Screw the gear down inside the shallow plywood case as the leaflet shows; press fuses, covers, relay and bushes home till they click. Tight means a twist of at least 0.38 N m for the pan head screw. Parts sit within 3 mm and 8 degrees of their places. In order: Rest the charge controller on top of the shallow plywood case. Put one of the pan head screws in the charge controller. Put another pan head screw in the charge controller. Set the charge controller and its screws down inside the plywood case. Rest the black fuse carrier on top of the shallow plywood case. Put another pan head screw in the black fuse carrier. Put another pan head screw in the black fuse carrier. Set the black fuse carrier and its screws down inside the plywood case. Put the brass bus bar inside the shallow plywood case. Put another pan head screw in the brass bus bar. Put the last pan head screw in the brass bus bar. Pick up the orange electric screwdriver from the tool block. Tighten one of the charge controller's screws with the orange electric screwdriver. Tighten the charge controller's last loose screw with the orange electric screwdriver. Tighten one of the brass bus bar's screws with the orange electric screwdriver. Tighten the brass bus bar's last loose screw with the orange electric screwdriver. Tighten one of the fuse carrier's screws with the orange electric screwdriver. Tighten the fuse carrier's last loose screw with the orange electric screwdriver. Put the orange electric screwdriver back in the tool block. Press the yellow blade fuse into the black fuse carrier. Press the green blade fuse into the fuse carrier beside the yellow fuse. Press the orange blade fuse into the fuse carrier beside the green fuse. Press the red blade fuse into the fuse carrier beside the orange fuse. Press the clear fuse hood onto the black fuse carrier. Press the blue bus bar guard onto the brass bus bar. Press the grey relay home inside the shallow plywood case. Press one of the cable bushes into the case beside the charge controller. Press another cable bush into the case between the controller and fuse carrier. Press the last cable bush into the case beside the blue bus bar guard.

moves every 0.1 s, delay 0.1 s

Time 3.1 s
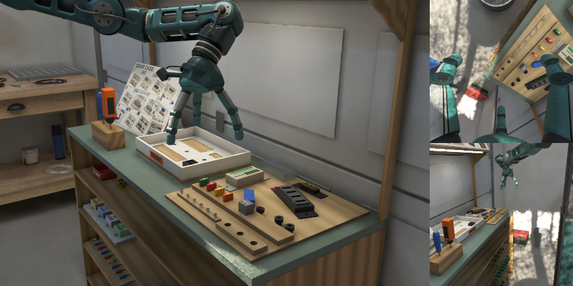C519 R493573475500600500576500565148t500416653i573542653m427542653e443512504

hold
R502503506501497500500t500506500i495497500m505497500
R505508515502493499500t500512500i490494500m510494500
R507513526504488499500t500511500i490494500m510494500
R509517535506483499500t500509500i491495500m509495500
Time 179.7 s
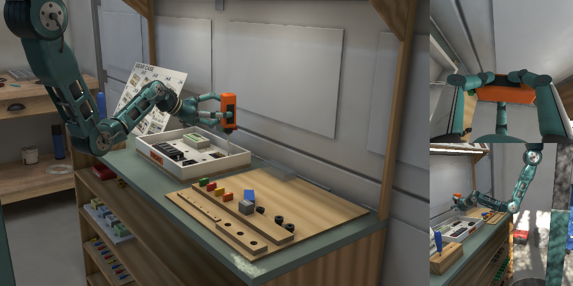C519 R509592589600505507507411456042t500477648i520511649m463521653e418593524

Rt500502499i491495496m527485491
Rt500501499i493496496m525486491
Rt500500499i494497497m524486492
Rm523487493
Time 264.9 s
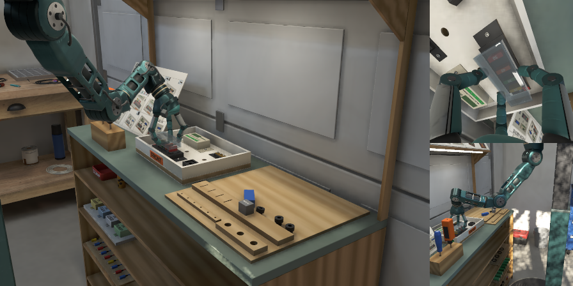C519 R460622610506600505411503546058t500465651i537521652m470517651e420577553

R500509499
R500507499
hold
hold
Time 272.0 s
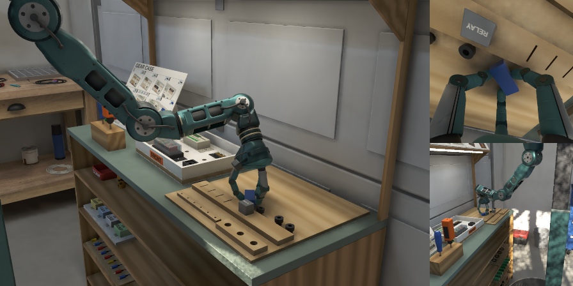C519 R526633517500600500454500589039t500473653i525514653m475514653e454579515

Rt500508497i493496497m508495497
Rt500511495i487492494m513493494
Rt500510496i485491494m512493495
Rt500508497i483490492
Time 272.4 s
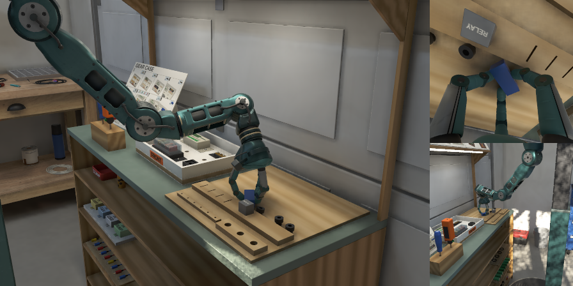C519 R525633517500600500454500589031t500479651i525515652m481511650e454579515

Ri484491494m507497498
Rt500506498i484491493
Rm507497497
R500496503500499500500m508498497
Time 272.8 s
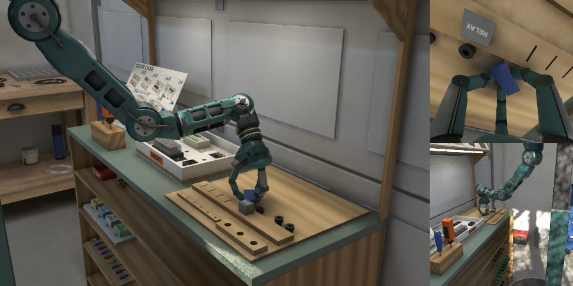C519 R525633517500600500454500589031t500480651i525515653m481511651e454579515

R499489508500498500500m508498497
R496485519500496500500i484490493m508498497
R493485531500493501500i484490493m508499497
R490486541500491501500i484490493m508499497
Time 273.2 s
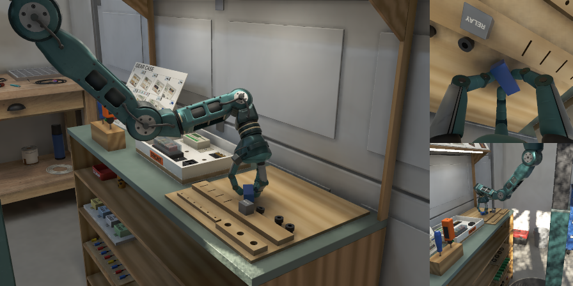C519 R524628523500600500450500586031t500480651i525515653m482511651e453578518

R489486547500489501500t501506498i484490493m508499497
R488486549500489501500t501506498i484490493m508500497
R488486550500489501500t501506498i484490493m508500498
R488488550500489501500t501506498i484490493m508500498
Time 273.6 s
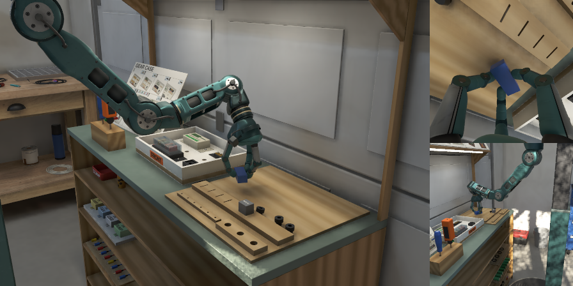C519 R519622543499600500437500577031t500480651i525515653m481511650e451576528

R489488549500488501500t501505498i484490493m508501498
R489488549500488502500t501505498i485490493m507501498
R488488550500489501500t501504498i486491493m506502498
R488488550500489501500t501503499i487491494m505503499
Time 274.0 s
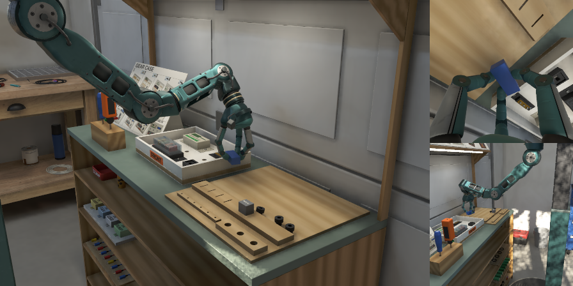C519 R514617565497600499424499565031t500480651i525515653m481511651e451570539

R488488549500489501500t501503499i487491494m505503499
R489489547501489501500t501505498i484490493m508502498
R490491542501490501500t501506498i483489492m509502498
R492492534500492500500t501506498i484489493m508502498
